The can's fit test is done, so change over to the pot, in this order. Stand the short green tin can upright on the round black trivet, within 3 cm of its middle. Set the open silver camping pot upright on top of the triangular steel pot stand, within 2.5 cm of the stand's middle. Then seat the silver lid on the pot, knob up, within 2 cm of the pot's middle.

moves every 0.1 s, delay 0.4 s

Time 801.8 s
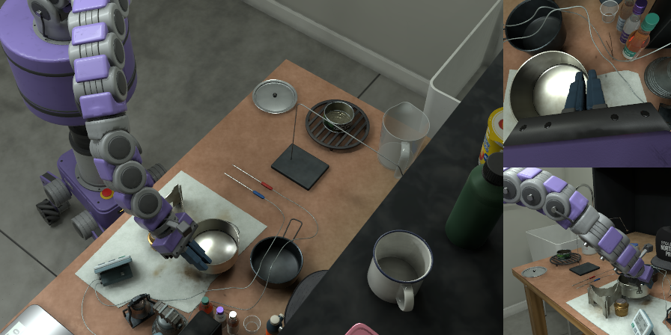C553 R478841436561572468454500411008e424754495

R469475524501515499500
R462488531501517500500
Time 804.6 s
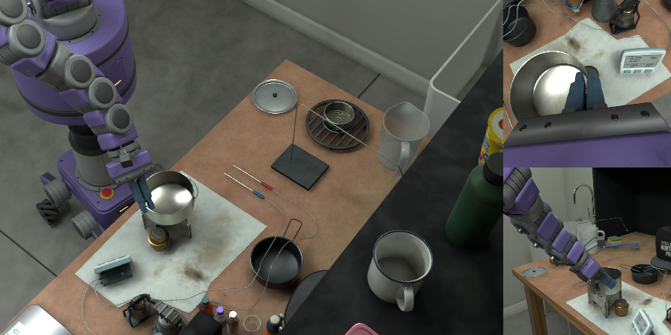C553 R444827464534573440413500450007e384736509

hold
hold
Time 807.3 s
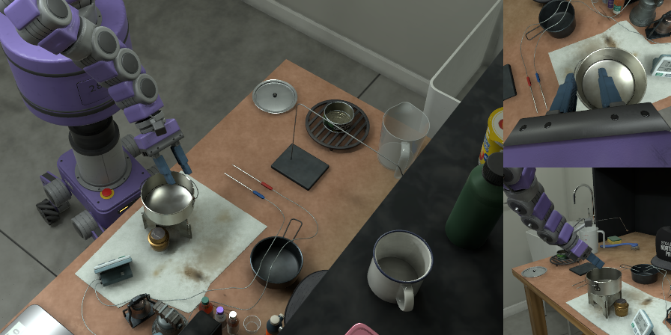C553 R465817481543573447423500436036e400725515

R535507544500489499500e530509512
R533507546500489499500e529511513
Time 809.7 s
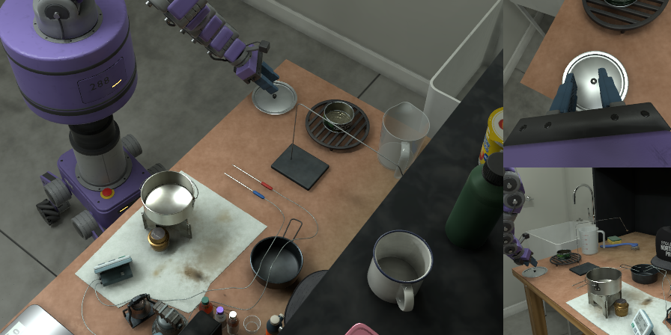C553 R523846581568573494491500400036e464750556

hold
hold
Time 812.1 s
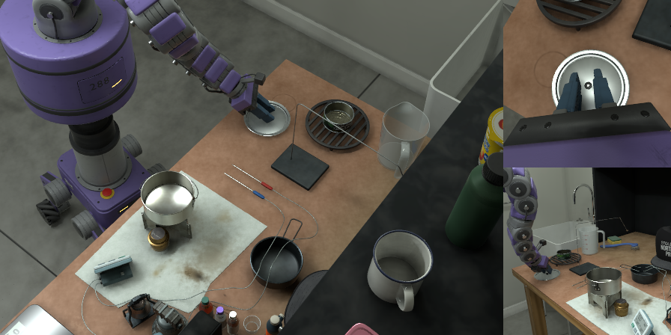C553 R519853559567574494491500400019e457755540

R487463477500507500500
R483463467500510500500
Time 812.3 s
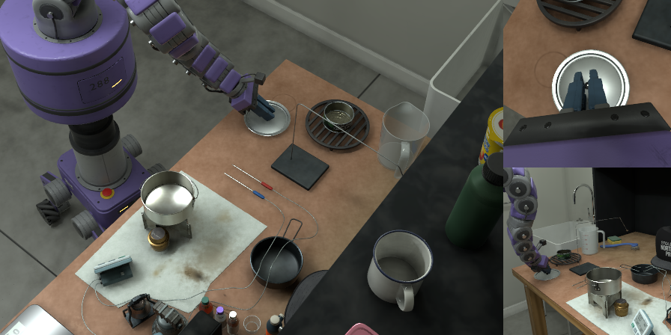C553 R519853559567574494491500400011e457755540

R481468460500512500500
R480471457501513500500
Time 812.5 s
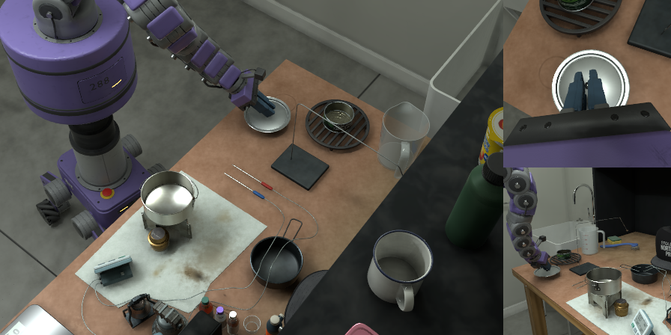C553 R519847558567574493489500401010e456751540

R478473457501513500500
R477474456500513500500
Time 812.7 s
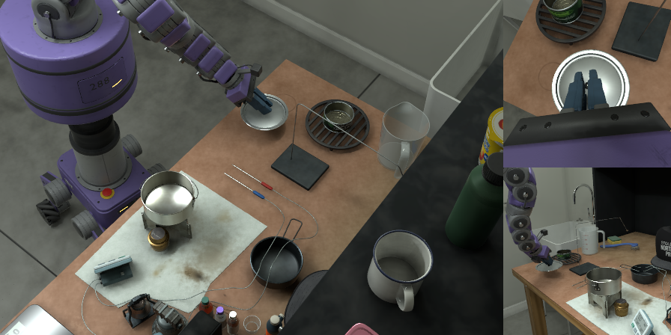C553 R516839552567574488483500402010e452743537

R476476456500513500500e484472495
R474478456500514500500e485473496
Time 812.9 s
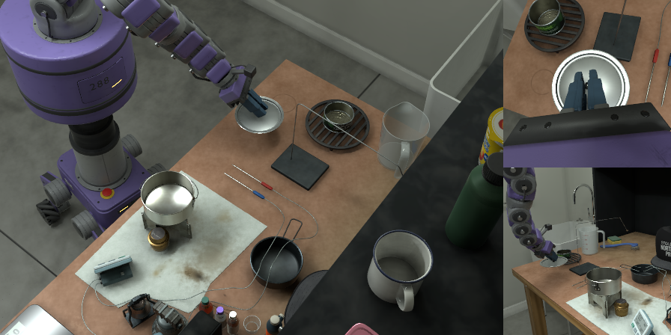C553 R512832542565574482473500404010e447737534

R472479456500514500500e481478494
R469482456500513500500
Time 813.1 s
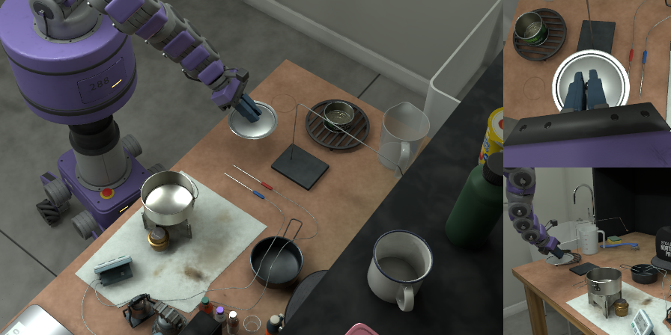C553 R507826533563574476464501407010e440731530

R467485457500513501500
R465487458500513501500
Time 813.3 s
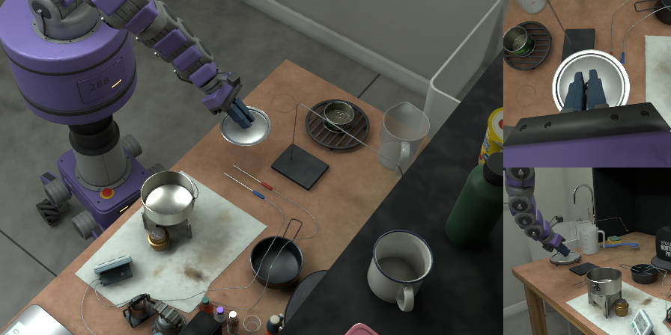C553 R502821523561574470455501411010e436725528

R463489460500513500500e479489492
R461492461500514500500
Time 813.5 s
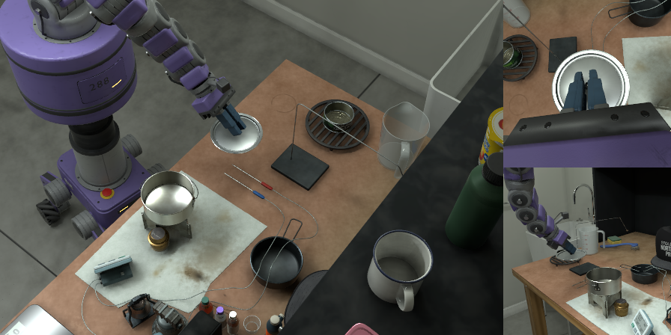C553 R496817513557573464446501416010e431720527

R459495462500514500500
R459498462500513500500
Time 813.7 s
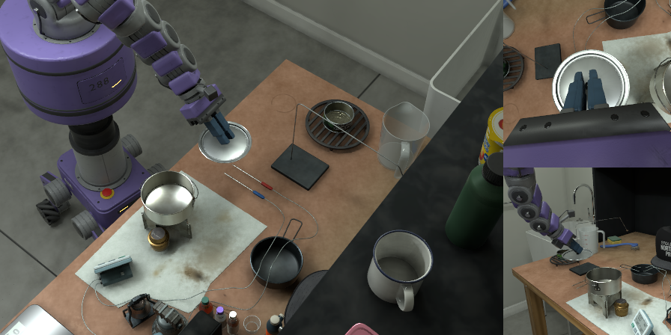C553 R489814504553574458438500422010e425717525

R459500463500513501500e481500489
R464504469500512501500e487502490
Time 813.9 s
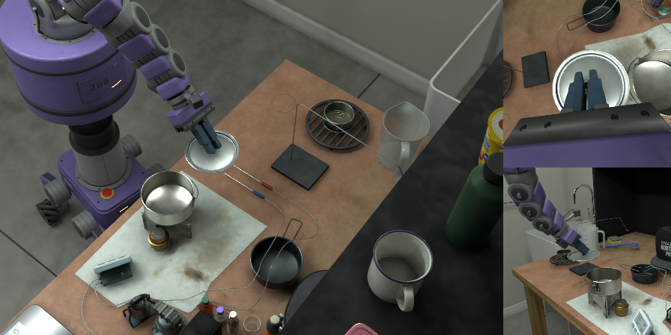C553 R481812495549574453430501428010e420715523

R471507476500510500500e489508489
R481510485e491511490
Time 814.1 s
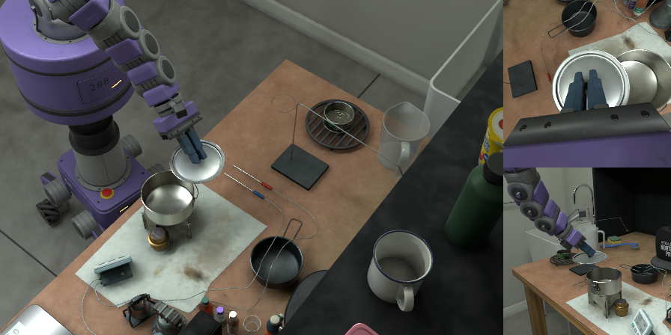C553 R472811486544573448423501436010e414714521

R490511493
R496507498499501501500
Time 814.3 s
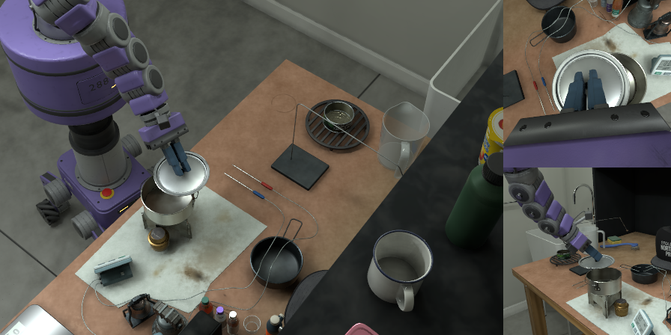C553 R463812478538574444417501444010e408714518

hold
R501499502500500500500
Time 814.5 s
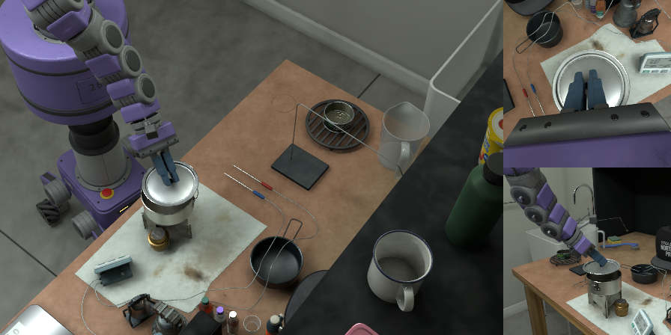C553 R457814473535574442414501449010e405716515

hold
hold
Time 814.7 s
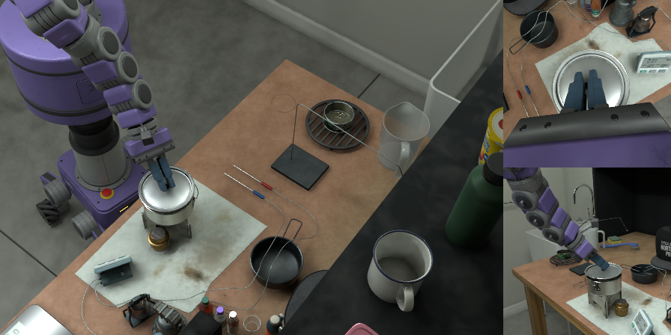C553 R456817472535574442414501449010e404718514

R500500502
R500502502
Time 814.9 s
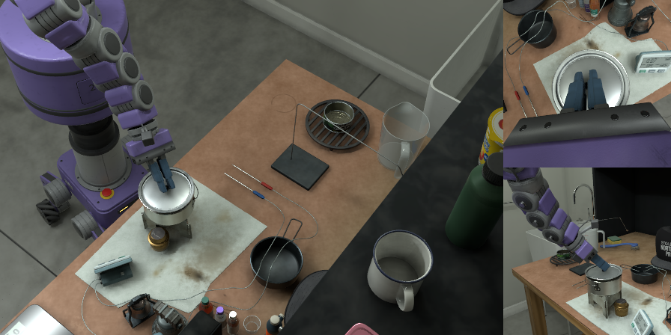C553 R456817472534574441413500450010e404719513

R500503502
R500503501
R500503501
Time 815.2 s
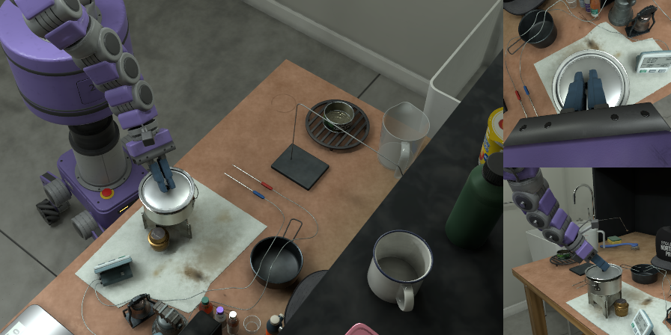C553 R456817472534574442414500450010e404719513

R499504501
R500498501
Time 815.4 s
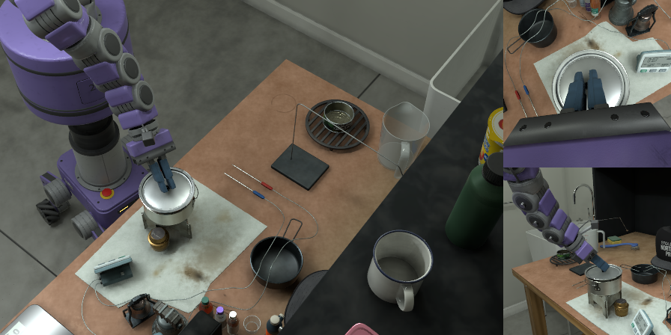C553 R456818472534574442414500450010e404720513

hold
R500499500
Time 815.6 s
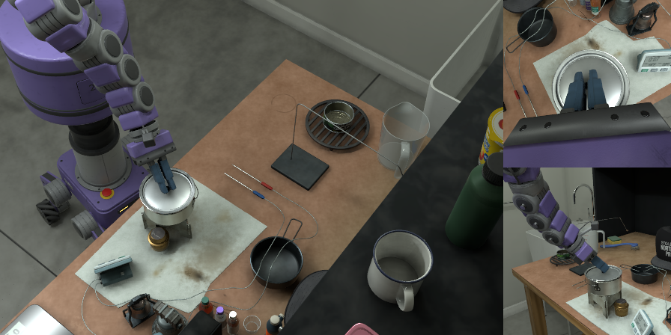C553 R456819472534574442414500450010e404721513

hold
hold
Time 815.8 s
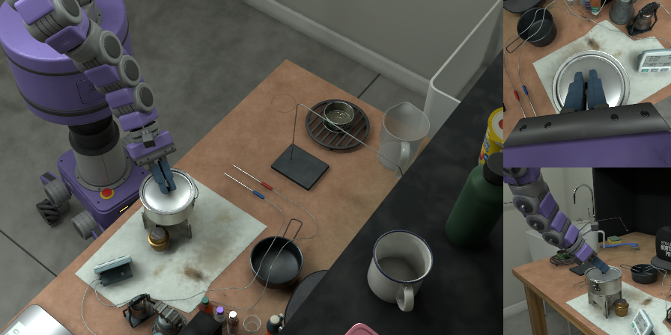C553 R456819472534573441414500450010e404722512

R499498501
hold
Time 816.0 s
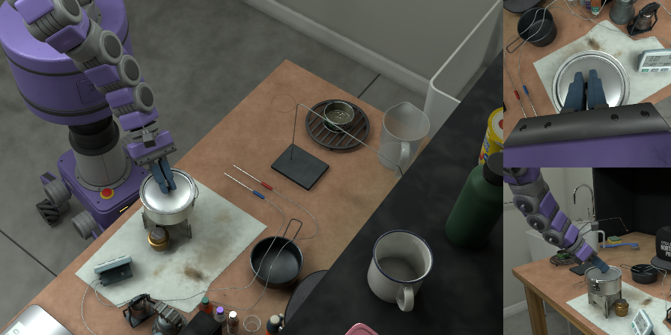C553 R457819472534574442414500450010e404721513

R499498500
R499499500
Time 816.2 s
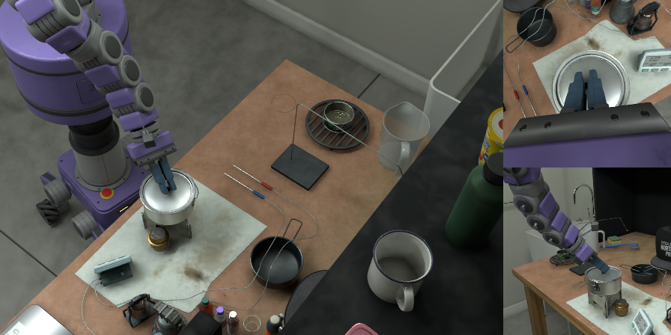C553 R456819472534574442414500450010e404721513

R499501500
R499503501
R500499501
hold
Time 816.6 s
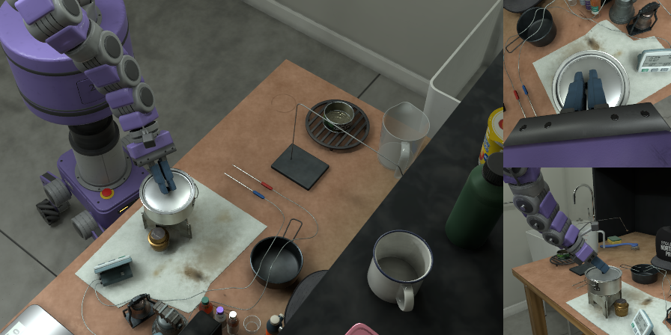C553 R456819472534574442414500450010e404721513

hold
hold
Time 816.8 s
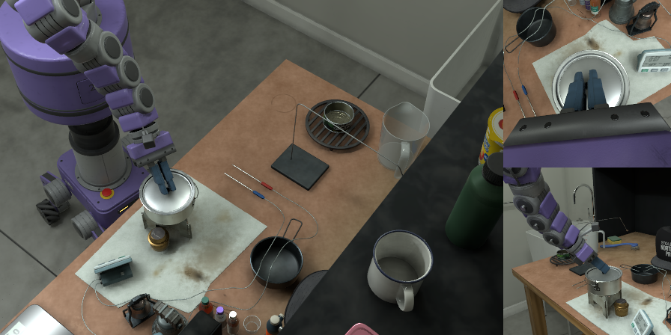C553 R456819472534574442414500450010e404722512

hold
hold
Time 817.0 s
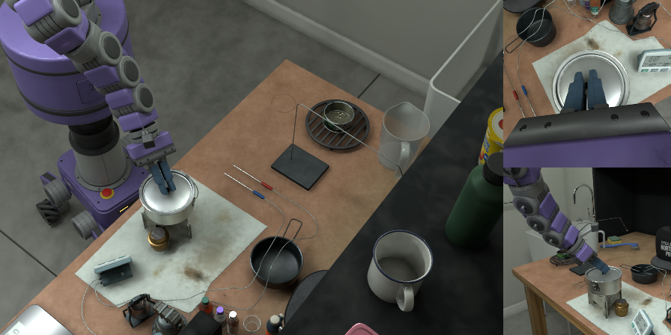C553 R456819472534574441414500450010e404722512

R499499501500500500540
hold
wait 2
